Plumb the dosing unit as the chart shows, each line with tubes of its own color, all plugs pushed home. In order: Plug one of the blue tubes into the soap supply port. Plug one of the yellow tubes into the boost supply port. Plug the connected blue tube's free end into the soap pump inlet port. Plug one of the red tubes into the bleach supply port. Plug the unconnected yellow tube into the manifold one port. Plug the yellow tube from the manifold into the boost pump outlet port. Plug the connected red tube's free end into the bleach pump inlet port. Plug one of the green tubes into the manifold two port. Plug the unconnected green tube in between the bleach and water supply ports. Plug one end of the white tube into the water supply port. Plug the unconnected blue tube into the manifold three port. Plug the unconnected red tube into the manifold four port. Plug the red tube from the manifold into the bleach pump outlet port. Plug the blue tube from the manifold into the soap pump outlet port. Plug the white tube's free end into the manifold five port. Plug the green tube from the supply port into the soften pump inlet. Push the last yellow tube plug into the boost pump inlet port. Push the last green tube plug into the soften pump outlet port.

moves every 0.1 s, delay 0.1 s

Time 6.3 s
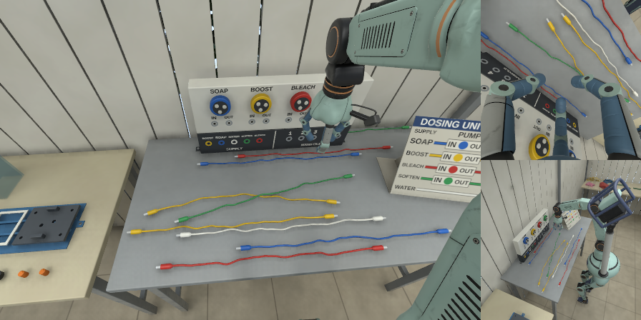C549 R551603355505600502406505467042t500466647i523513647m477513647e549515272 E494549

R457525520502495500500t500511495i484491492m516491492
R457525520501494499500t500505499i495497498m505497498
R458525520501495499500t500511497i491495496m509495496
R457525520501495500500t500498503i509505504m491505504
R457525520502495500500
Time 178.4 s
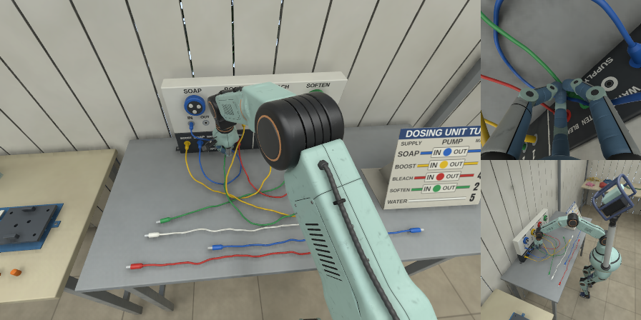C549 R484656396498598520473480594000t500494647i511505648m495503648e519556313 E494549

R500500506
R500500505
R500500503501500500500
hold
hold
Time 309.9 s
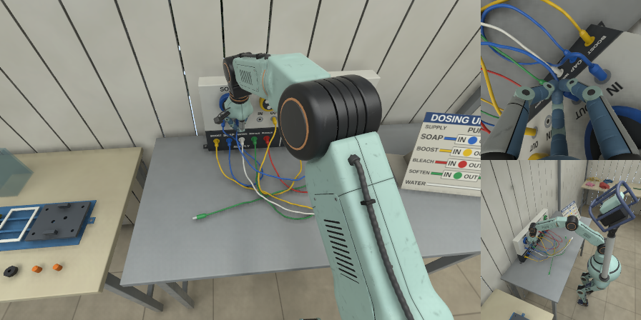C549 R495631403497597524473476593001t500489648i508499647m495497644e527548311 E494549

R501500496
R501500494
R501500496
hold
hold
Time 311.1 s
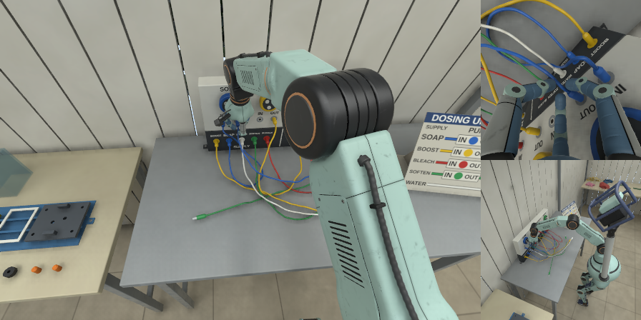C549 R496631400497597524473476593023t500480646i517510646m483509646e527545307 E494549

Rt500493501i501501501
Ri499499500
Rt500499501
Rt500501500
Rt500502500
Rt500504499
R500499499t500504499
R501491494t500504499
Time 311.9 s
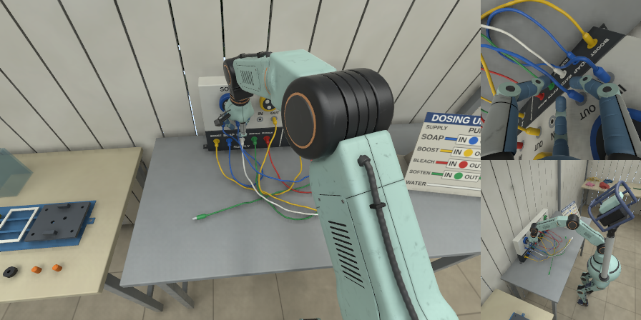C549 R496631400497597524473476593032t500474647i520512646m480512647e527545307 E494549

R503482487500501500500t500504500
R512476479499503500500t500502500
R523477473498506500500
R535485472498510500500t500499500
R544494473497512499500
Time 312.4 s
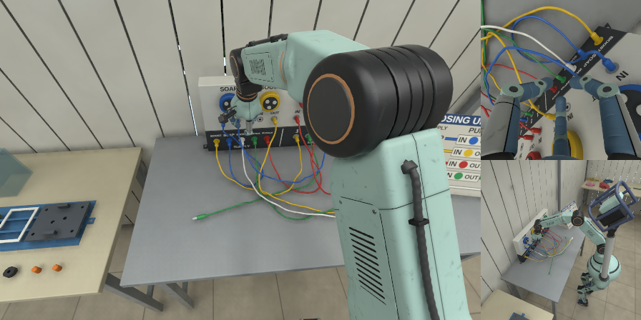C549 R503622390499597523479477595030t500478646i520512646m480512647e531535299 E494549

R548499474497513500500
R548500474497514500500
R547500473496516500500
R548500473496517500500
R549500473496518500500
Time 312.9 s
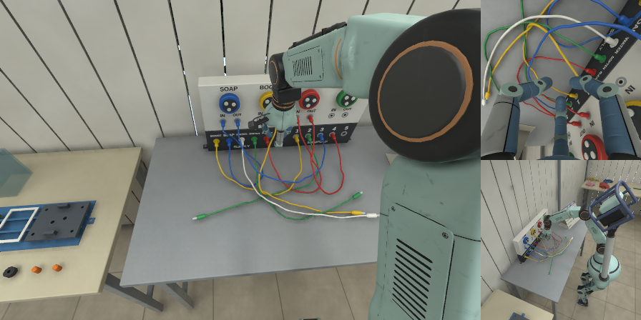C549 R529621375504598518506482598031t500477646i520512646m480512647e542524288 E494549

R547500474496518501500
R548500474496518501500
R548500474496518501500
R547500474496519501500
R548500473497519501500
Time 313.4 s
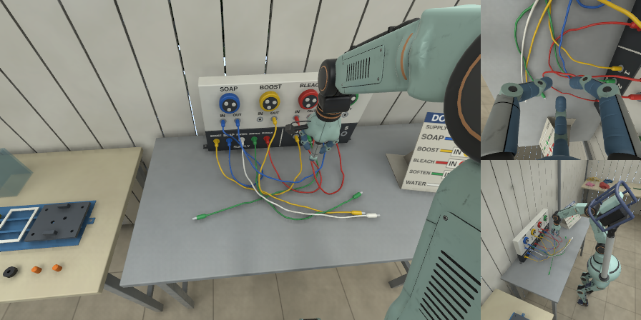C549 R553621363506599510536488593031t500477646i520512646m480512647e550518279 E494549

R548502474497518502500
R548505474497518502500
R546513475497517501500
R544520476498517501500
R540529479498516502500
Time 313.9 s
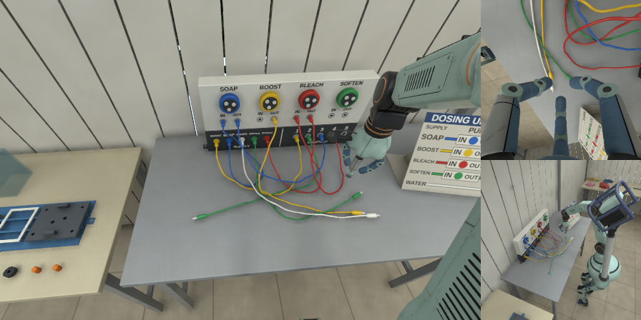C549 R581625347504600503568495573031t500477646i520512646m480512647e556516274 E494549

R535537481498515502500
R529544485498513501500
R524546487499511501500
R518543490500508501500
R513536493500506501500
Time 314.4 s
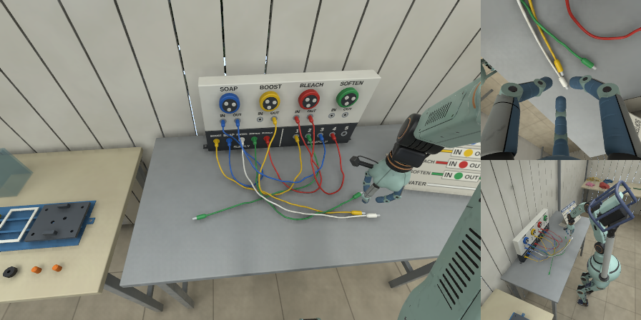C549 R597647338500600500584500554031t500477646i520512646m480512647e566522283 E494549

R509530495
R505522497
R502511498
R500503499
hold
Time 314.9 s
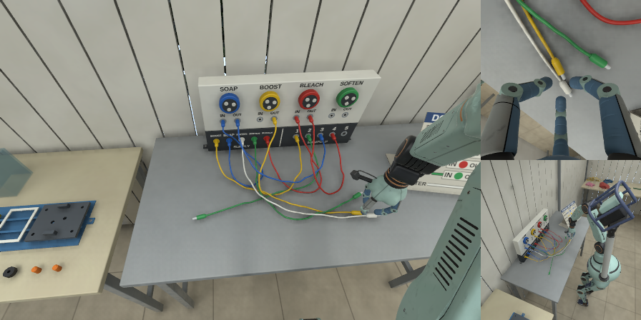C549 R601658336499600499586501551031t500477646i520512646m480512647e572528290 E494549

hold
R507501501500503500500
R512503500500507500500
R510504500500511500500
R506503500500515499500
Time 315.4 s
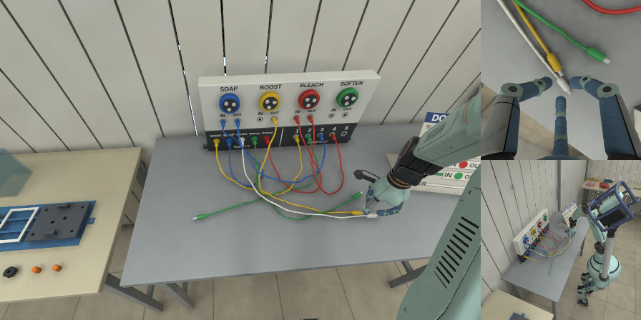C549 R604659336499600500589501545031t500477646i520512646m480512647e573529290 E494549

R504502500500517499500
R503502500500518500500
R503503500500518500500
R503503500500517500500
R502503500501517500500
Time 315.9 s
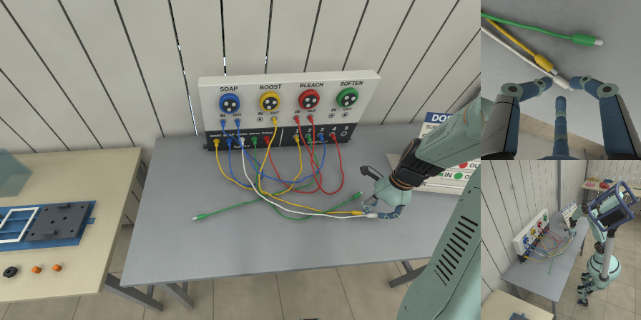C549 R606661336500600499599500514031t500477646i520512646m480512647e575530291 E494549

R501503500501518500500
R501503500500518500500
R501504501500517500500
R501504501500517500500
R501504500500517500500
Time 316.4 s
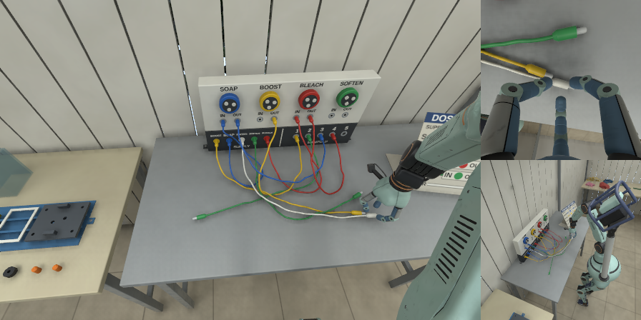C549 R607662336500600500599500484031t500477646i520512646m480512647e576531292 E494549

R501505500500518500500
R501506500500517500500
R501509500500512500500
R500512500500507500500
R500509500
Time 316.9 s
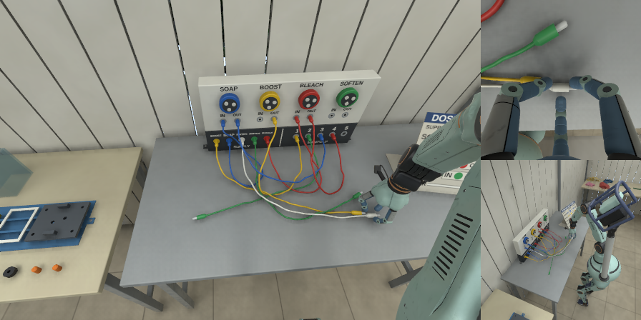C549 R607666336500600500589500455031t500477646i520512646m480512647e577533294 E494549

R500503500500501500500
hold
hold
R500501500t500505500i496498500m505497499
hold
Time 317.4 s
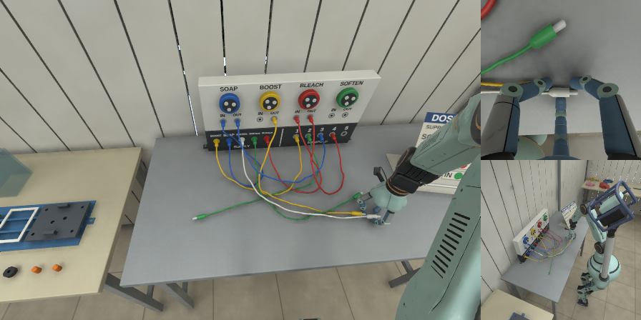C549 R607668336500600500588500452030t500477646i520512646m480512647e578534295 E494549

R500502500t500505500i496498500m505497500
R500502500t500505500i496498500m504498500
Rt500505500i496498500m499500500
R501502501t500501499i499499499m502499499
R504502506t500503498i495497497m507496497
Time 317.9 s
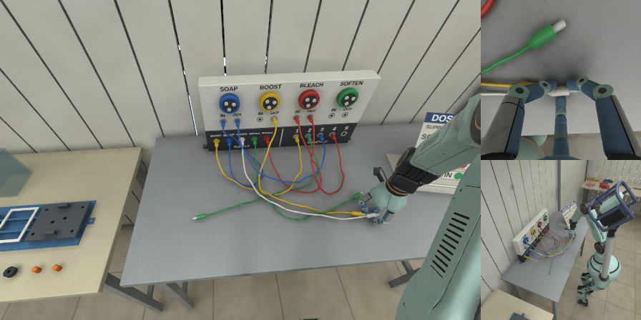C549 R607668336500600500588500452020t500484647i516509647m483509647e578534296 E494549

R508501512t500505497i492495496m512494495
R512501520500496499500t500507497i490495495m513494494
R514500524500491499500
R515500524500487500500i490498496m511495495
R514500523500484500500m512495494
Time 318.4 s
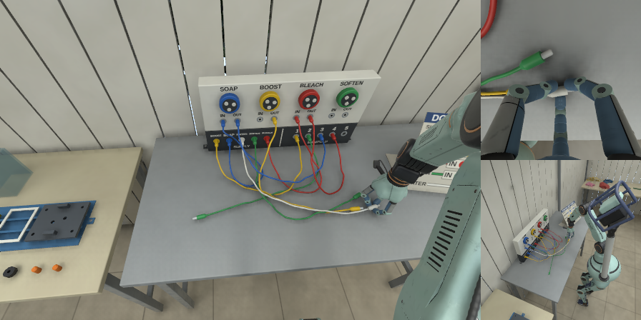C549 R613668345500600499592499460015t500486645i514506645m485508646e580538299 E494549

R514500522500482500500i490499496m513494494
R514500522501482500500m513495494
R515499524501485500500
R515499524500489500500
R512500521500494499500
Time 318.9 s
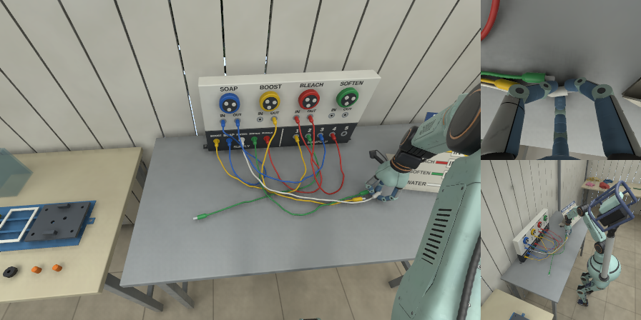C549 R620668357500600500599500488015t500486645i514507645m484508646e584546304 E494549

R509500516
R505500509
hold
Ri491499497
hold
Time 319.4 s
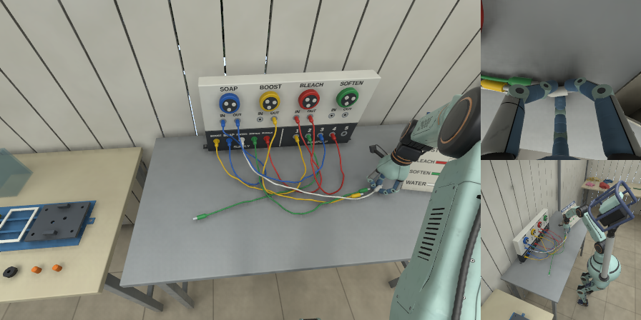C549 R624668364501600499600499493015t500486645i514507645m484508646e586551307 E494549

R500499500t500503498i493500497m510496495
R500498500t500501500i498500499m504499499
R500497500t500499500i501500500m499500500
R500497500t500497500i503501500m498501500
R500497500t500495500i505502500m496502499
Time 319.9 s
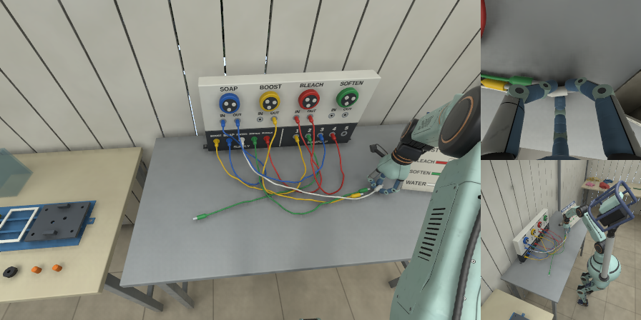C549 R624668364501600500600499493017t500486646i514508646m483508647e586550307 E494549

Rt500492500i505503500m496504499
Rt500493501i504503501m497503500
Rm499502500
hold
hold
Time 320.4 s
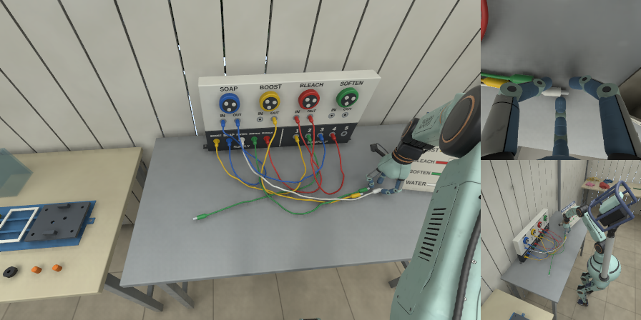C549 R624667364501600500600499493031t500476646i520511646m479512646e586550307 E494549

R499492500500498500500t500502499i498499499m503499499
R499484499500495500500t500505498i493496497m507496497
R498484498500490500500t500501500i498499500m502499500
R497490498500485500500t500503500i496498499m504498499
R497493499500482500500t500498502i504503502m497502502
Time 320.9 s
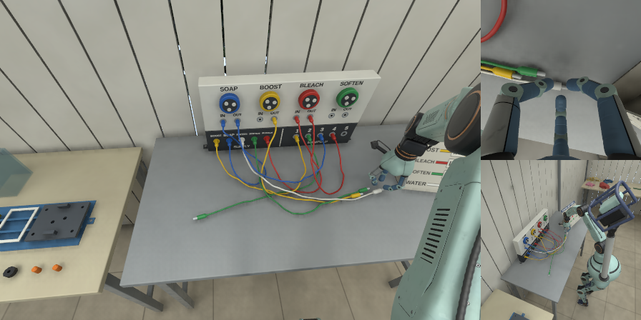C549 R623662363501600500600499504024t500479645i516509645m483510645e585547305 E494549

R497495499499481500500t500498501
R497496499499481500500
R497495499500481500500
R497495498500482500500i501500500
R497496498500482500500
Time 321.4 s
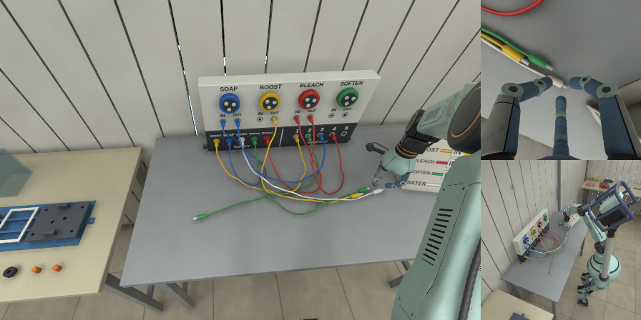C549 R621659363501600500592499539029t500477647i520512647m481511647e583544303 E494549

R497497499500481500500
R497496499500481500500
R496496498499481500500
R495496498499482500500
R494496498500482500500
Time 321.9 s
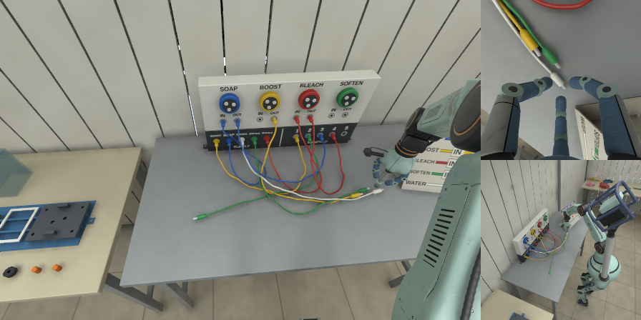C549 R619657362501600500573500569030t500477647i520511646m481511647e582542302 E494549

R494498497500483500500
R494504497500488500500
R494509498
R496508499500498500500
hold
